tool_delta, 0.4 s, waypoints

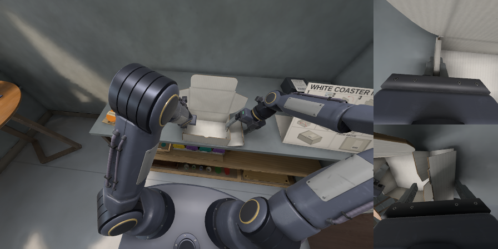R 251 573 386, -40 91 6, 90 41 -14, 96. L -3 612 461, 7 85 51, 99 0 -14, 10. Base. Head 7 54. Camera 636, 0 81 58, 100 0 0

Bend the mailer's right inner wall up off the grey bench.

R500464477534500499504 L495501511500503500499 B500500500 E501500
